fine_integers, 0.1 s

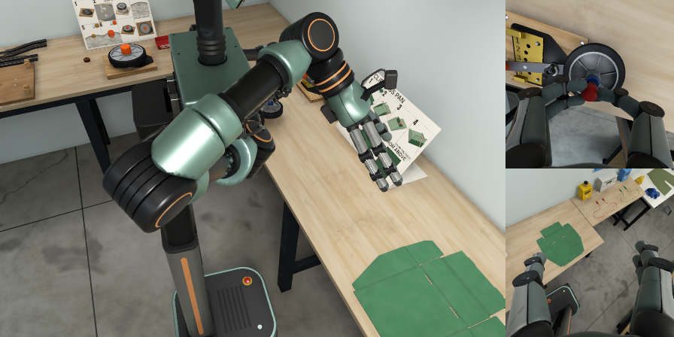R 277 -413 1570, 52 -44 -73, -47 -86 19, 126, tips 0 -75 146, 12 74 147, -12 74 147. L 383 597 976, -3 8 -100, 36 -93 -9, 13, tips 0 17 129, 12 -12 131, -12 -13 130. Base. Camera -63 -827 2032, 17 68 -71, 97 -25 0
27678,-41347,156964,25777,-5569,9119,12610,0,-7492,14557,1151,7365,14673,-1152,7365,14673,38344,59716,97601,-30022,-5584,233,1258,0,1725,12918,1151,-1184,13050,-1152,-1302,13048,0,0,0

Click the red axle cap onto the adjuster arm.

27707,-41360,156955,25784,-5577,9122,12610,0,-7487,14559,1152,7360,14675,-1151,7360,14675,38383,59673,97503,-30004,-5575,303,0,0,1214,12705,1152,-785,12842,-1151,-800,12766,5,3,-2
